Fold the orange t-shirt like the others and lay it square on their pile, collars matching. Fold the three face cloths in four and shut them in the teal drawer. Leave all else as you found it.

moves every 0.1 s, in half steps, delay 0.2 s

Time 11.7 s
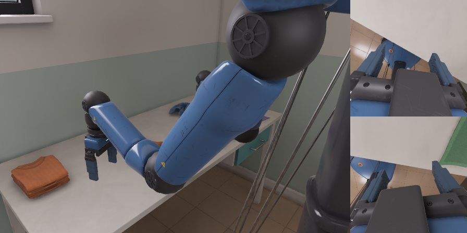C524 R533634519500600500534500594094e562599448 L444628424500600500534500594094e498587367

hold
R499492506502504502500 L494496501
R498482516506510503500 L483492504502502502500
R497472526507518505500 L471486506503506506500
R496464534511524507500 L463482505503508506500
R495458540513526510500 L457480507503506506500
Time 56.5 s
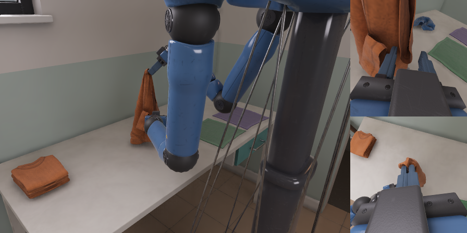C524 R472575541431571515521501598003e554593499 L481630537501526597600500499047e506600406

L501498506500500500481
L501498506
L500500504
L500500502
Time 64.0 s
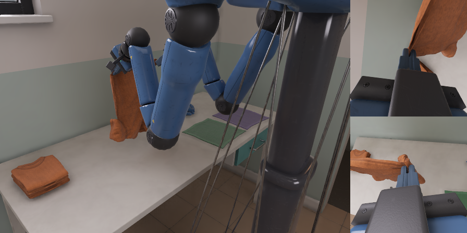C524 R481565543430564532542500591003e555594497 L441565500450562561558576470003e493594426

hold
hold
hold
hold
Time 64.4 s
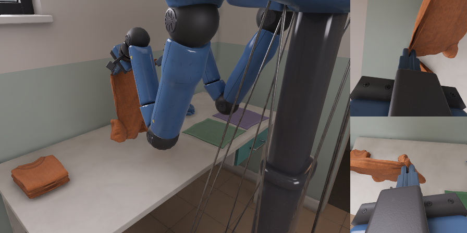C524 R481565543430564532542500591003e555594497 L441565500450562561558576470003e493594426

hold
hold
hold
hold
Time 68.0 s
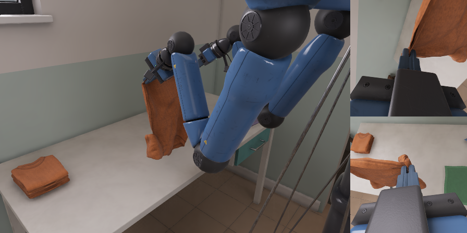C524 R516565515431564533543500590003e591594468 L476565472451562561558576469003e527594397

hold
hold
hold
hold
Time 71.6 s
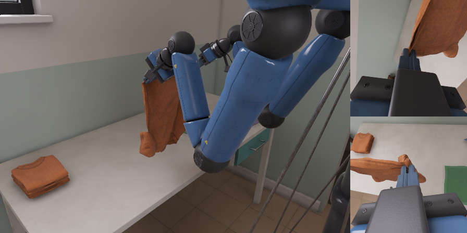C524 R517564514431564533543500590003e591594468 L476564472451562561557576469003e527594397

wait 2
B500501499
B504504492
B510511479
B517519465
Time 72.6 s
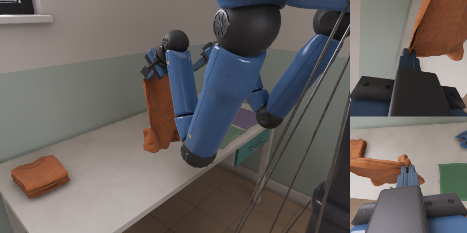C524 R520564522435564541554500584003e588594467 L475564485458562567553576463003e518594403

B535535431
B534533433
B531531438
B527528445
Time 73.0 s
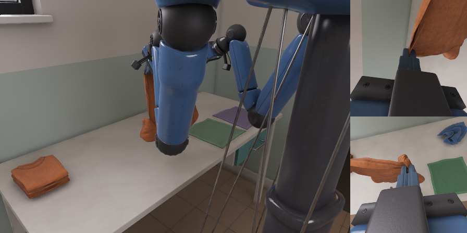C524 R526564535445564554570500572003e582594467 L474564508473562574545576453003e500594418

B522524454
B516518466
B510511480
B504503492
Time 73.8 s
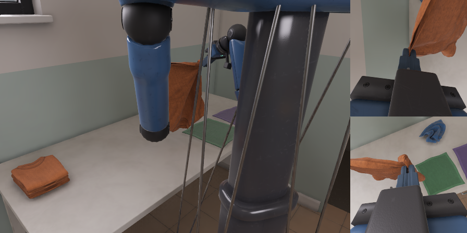C524 R535565545456564563582500557003e576594468 L479565528487562578535576445003e486594438

hold
hold
hold
hold
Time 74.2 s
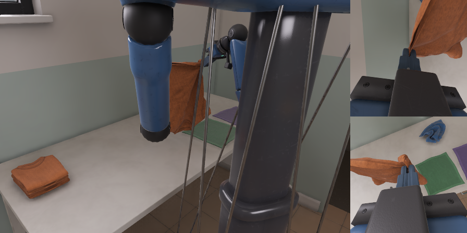C524 R535564545456564563582500557003e576594468 L479565528487562578535576445003e486594437

hold
hold
hold
hold
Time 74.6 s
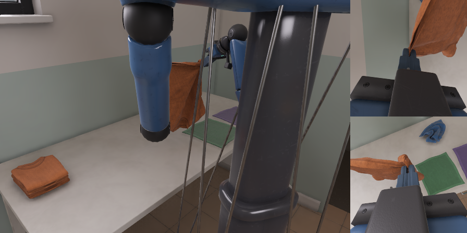C524 R535564545456564563582500557003e576594468 L479564528487562578535576445003e486594437

hold
hold
hold
hold
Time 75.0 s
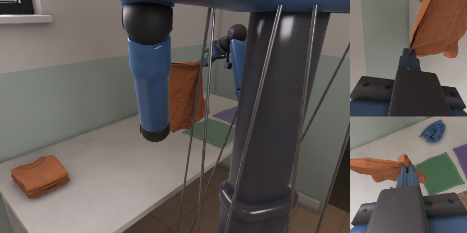C524 R535564545456564563582500557003e576594468 L479565528487562578535576445003e486594437

hold
hold
hold
hold
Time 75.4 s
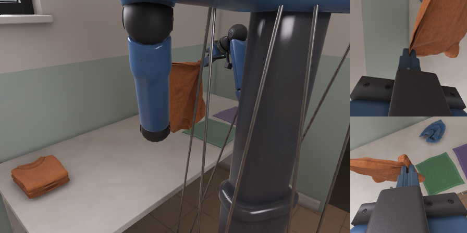C524 R535564545456564563582500557003e576594468 L479564528487562578535576445003e486594437

hold
hold
hold
hold
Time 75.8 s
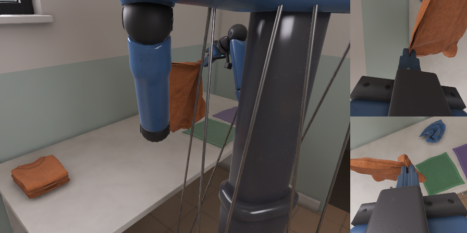C524 R535564545456564563582500557003e576594468 L479564528487562578535576445003e486594437

hold
hold
hold
hold
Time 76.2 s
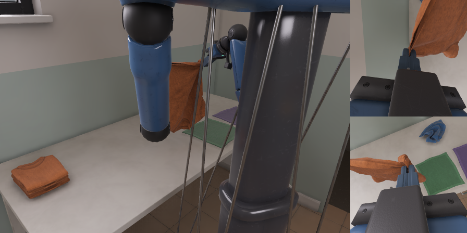C524 R535564545456564563582500557003e576594468 L479564528487562578535576445003e486594437

hold
hold
hold
hold
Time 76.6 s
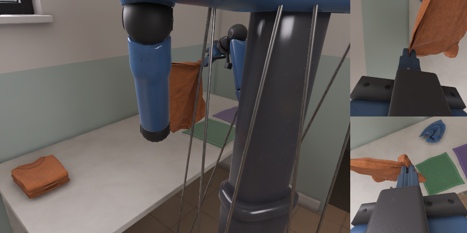C524 R535564545456564563582500557003e576594468 L479564528487562578535576445003e486594437

hold
hold
hold
hold
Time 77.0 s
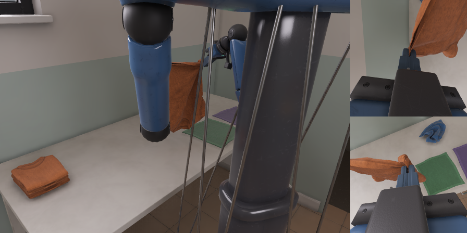C524 R535564545456564563582500557003e576594468 L479564528487562578535576445003e486594437

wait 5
R500500500500502500500 L500500502
R504500499500508502500 L500500516500508502500
R508500497498514504500 L502500534500514504500
R513500496497522506500 L503500553501522506500
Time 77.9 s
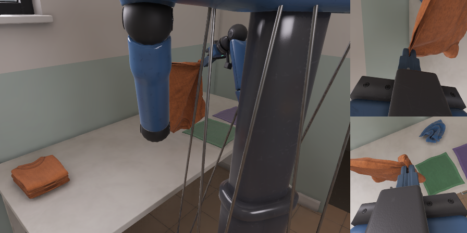C524 R535564545456564563582500557003e576594468 L479565528487562578535576445003e486594438

R513502496497526508500 L504500565501528508500
R511502495497528508500 L504502565501530508500
R507504493495530507500 L504504563501530508500
R505506491495530507500 L506506561501528510500
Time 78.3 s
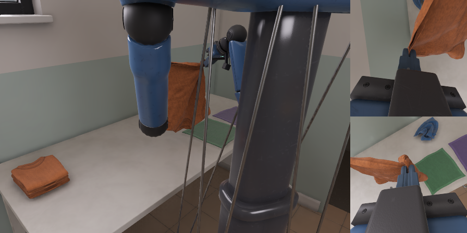C524 R537565544463564568590505544003e576595465 L480565539497561579522577441003e484591444

R503506490497530508500 L509506558501528510500
R503508492497530508500 L511506556501530508500
R501510492495528507500 L511508554501528506500
R493514491495528507500 L513512554501526506500
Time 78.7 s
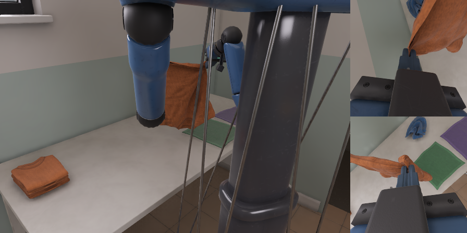C524 R538566543476564573597511522003e574596462 L481566553510562578503578438003e481587451

R487516488495528509500 L517516557499526506500
R484522486495528509500 L517520555499526506500
R480526485495528509500 L516524548499526506500
R478530483495530509500 L513528538499526506500
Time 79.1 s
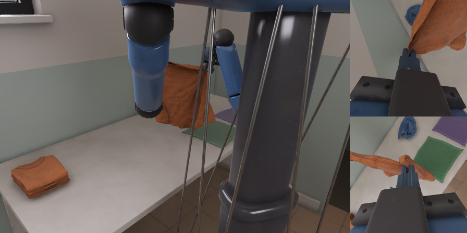C524 R537569541488565575598518500003e571596460 L485569566523563574487578439003e479581459

R476532479495528507500 L507534523499524506500
R471542472491518507500 L494544503499518506500
R468552468487508508500 L482552486499512506500
R467560462487504508500 L473558470497508506500
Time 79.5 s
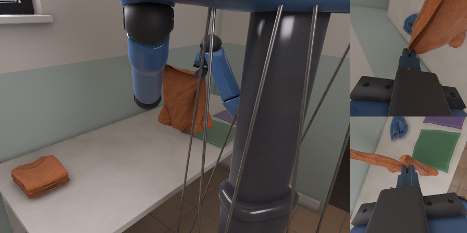C524 R532576537500568574594524478003e569596456 L487576574534564568472576442003e477576465

R465562457485502506500 L470562462497504506500
R463560457485500506500 L467560460498500504500
R463556459485498504500 L463556459496498501500
R463554459483498504500 L461554459496496501500
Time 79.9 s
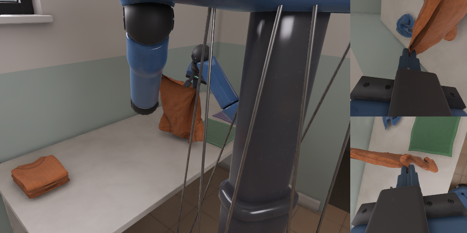C524 R524589529499575566592527471003e571598451 L482589569536567565465574443003e475581459

R463554459483498504500 L461554457498496502500
R463554457481498504500 L461554457498496504500
R463554457481498504500 L463554459496496501500
R463554459479498505500 L463554459496498501500
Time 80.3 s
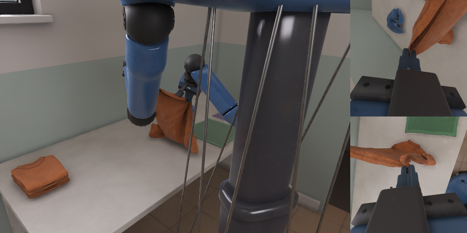C524 R516602520496582557591526469003e572598448 L473601560534569564465573441003e473587449

R463554459479498505500 L463556459498498502500
R463554459479498503500 L465556459498496502500
R463554459479498503500 L463554459
R463554459477498503500 L463554459498498502500
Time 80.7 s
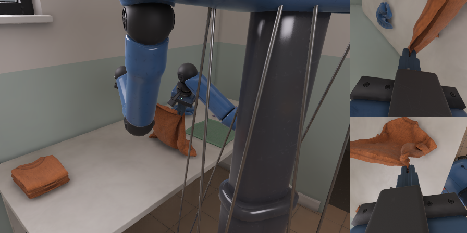C524 R507614511492590544591524466003e571599447 L465614551531571563466571438003e472592441

R463554457477498503500 L463556459496496501500
R463552459477498503500 L463554459496496501500
R463554461477498503500 L463554459496496501500
R463554459477498503500 L463556459496496501500
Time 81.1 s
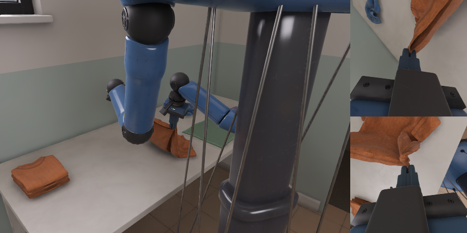C524 R499626502490595528591520463003e569598447 L456626542529572563467569436003e472595433

R463554457479498503500 L463556459498496500500
R463554459479498503500 L463554457498496500500
R463552459481498504500 L463554459496496501500
R465554459483498504500 L463556459496494501500
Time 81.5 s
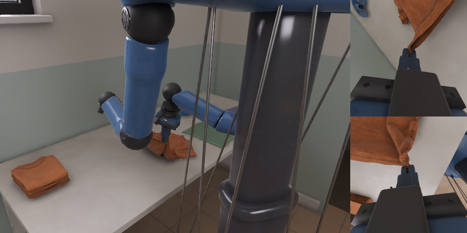C524 R490639493488599512591516462003e566597448 L448639533527574562468568434003e472596427

R465554461485498504500 L465556459498494500500
R463554461487500504500 L465554459498496500500
R463554459487500504500 L463552459498496500500
R461550457488498502500 L461552459498494502500
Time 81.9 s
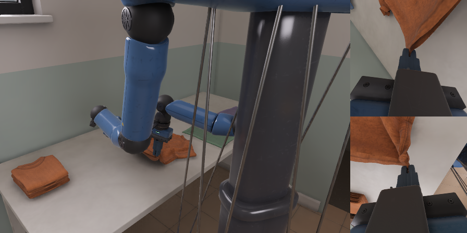C524 R482651484485599499591513461003e562596449 L439651524525575562471566431003e471597423

R463546457488498502500 L461550459496494501500
R470536466490500503500 L468538466496494501500
R481524477494500501500 L479524475
R489512489496500501500 L490512487
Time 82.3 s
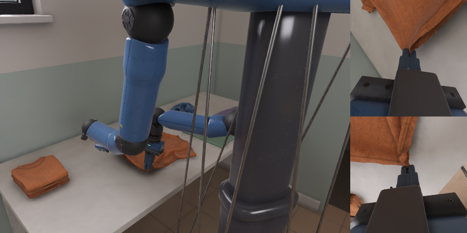C524 R473663475483598489591512461003e556594450 L431663515523576561473565429003e469597422

hold
R502498500
hold
hold
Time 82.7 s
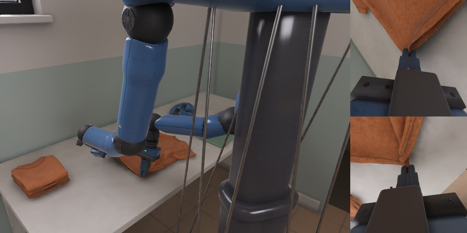C524 R470667471482597486591511460003e553593450 L427667511521577561474564428003e468597421

hold
R500506498 L500502500
R500514498 L498504500
R500516498 L498506498
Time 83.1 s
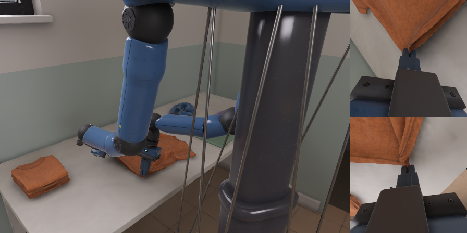C524 R470667471482597486591511460003e553593450 L428667512521577561474564428003e468597421

R500514498 L498506498
R502510498
hold
hold
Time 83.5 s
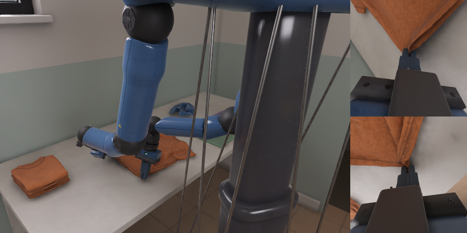C524 R470670471482597486591511460003e553592450 L427668511521577561474564428003e468597422

hold
R500500500500500500519 L502500500500498500517
hold
hold
hold
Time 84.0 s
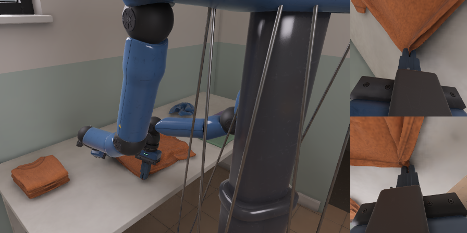C524 R470670471482597486591511460004e553592450 L427668511521577561475564428003e468597421

hold
hold
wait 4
R499486494 L493494489
R498472488 L487490478
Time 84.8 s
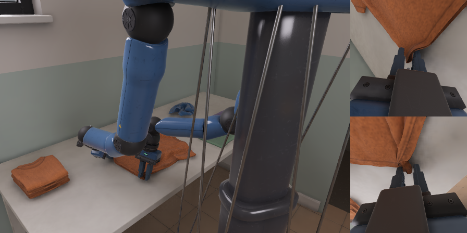C524 R470670471482597486591511460022e553592450 L427668511521577561475564428020e468597421

R498462486 L483484474498498498500
R501458488502498500504 L479480471495494495505
R505460493502496500500 L481478473491486491500
R504462497502494500507 L483478476487478488508
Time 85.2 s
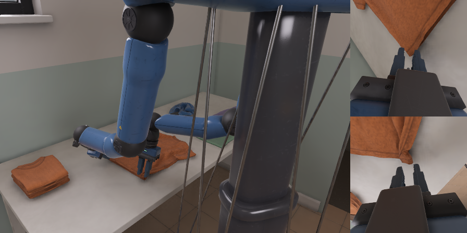C524 R470664469481597486591512460022e554593449 L424665507521577560477564427020e468598420

R506464499502492502500 L485476478486474486500
R510468499502492502503 L486476480486474486504
R512470500502492500500 L486476480486474486500
R512470500502492502503 L488474482486474486503
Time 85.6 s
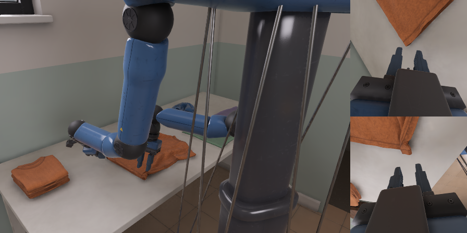C524 R471655468481597487593514465032e557594448 L420660501518581556495558418032e469598418

R514472502502492502500 L488472484486474486500
R518476504504492500504 L490472487486474486504
R519480506504492502500 L493472489486474486500
R521484507502494502500 L495472491488476486500
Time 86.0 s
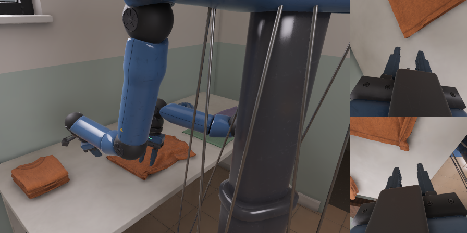C524 R474649468480597488595515471039e560596447 L417654498516585550518547414039e469598417

R517488506502496500500 L499476496489482491500
R511492505502496500500 L498482498493488493500
L500492500497492496500
R502500500
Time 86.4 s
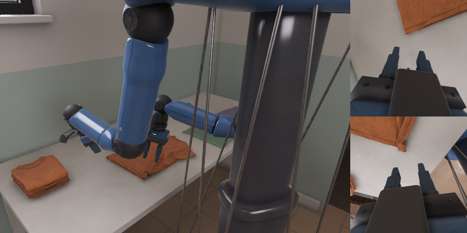C524 R478646469480597489596517476039e563597446 L417649496516588545536537414039e468598418

hold
hold
B500500502
B500498508
B500495516
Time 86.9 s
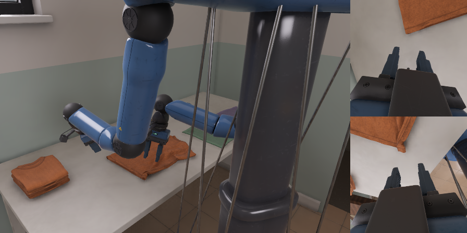C524 R479646470480597489596517477039e564597446 L416648496516588544539536415039e468598418

B500492525
B500489533
B500487540
B500485547
